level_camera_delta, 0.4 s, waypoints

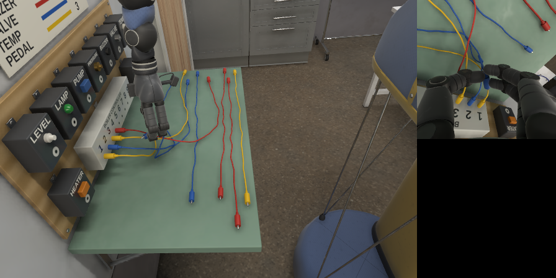R -199 491 572, -7 97 -21, 45 -16 -88, 1, tips 0 -14 158, 15 3 160, -15 16 161. Base. Camera 1410, -6 67 74, 100 9 0

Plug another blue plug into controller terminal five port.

R485503565493542495499t500514492i500490494m500486493
